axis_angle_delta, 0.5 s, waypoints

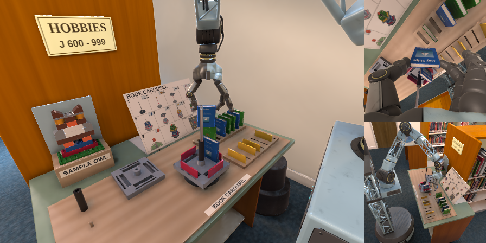R 587 -138 228, 1 0 -100, -80 -60 -1, 70, tips 0 -48 176, 30 96 176, 0 45 178, -30 98 175. Camera 182 450 499, 62 -66 -43, -74 -67 -5

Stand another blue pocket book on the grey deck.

position: -0.8 11.4 -1.0; rotation: 0.03 0.05 1.00 37.0; gripper: 5.5; thumb: 0.0 2.2 -0.4; index: 0.0 0.0 0.0; middle: 0.0 -3.1 -0.7; ring: 0.0 0.1 0.0
